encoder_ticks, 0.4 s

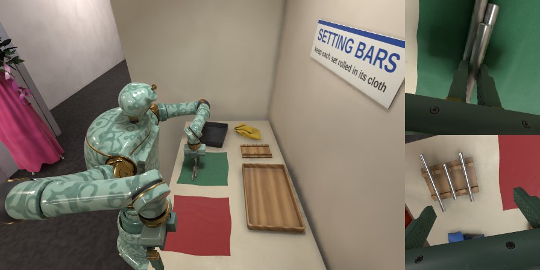R joints 38 131 -15 113 164 -107 42, 332 -464 248, 0 0 -100, 0 100 0, 110. L joints 98 28 -88 130 -130 113 153, 357 77 29, -1 0 -100, 100 -2 -1, 14. Torso joints 226. Base. Camera 479 -734 786, -8 82 -57, 100 5 -5
2483,3540,1874,3339,3912,827,2528,110,3161,2372,1045,3530,564,3332,3794,14,226,0,0,2048

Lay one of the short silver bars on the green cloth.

2482,3540,1874,3338,3912,827,2528,110,3155,2373,1040,3530,557,3328,3795,9,226,0,0,2048
